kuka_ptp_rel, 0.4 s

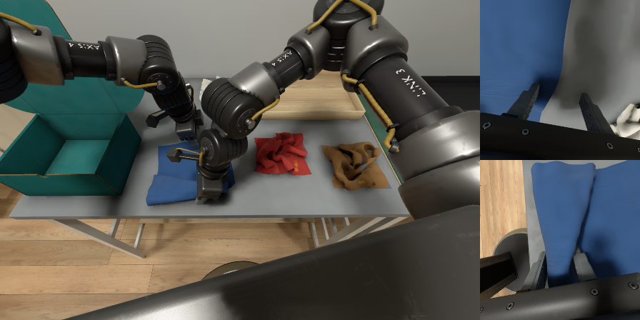R joints 98 8 -107 124 -53 -13 118, 377 32 20, 4 37 -93, 99 -10 1, 38. L joints 104 3 -118 86 -55 6 77, 579 16 22, 18 -13 -98, 97 -13 19, 66. Torso joints 628. Base. Head -14 55. Camera 120 -17 513, 56 -14 -82, -24 -97 0

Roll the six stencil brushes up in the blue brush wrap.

R: PTP_REL {A1 0.06, A2 -0.06, A3 0.02, A4 0.16, A5 -0.05, A6 -0.11, A7 0.19}
R: GRIP(37.4)
L: PTP_REL {A1 1.25, A2 0.47, A3 0.90, A4 1.49, A5 -0.92, A6 0.36, A7 0.88}
L: GRIP(66.4)
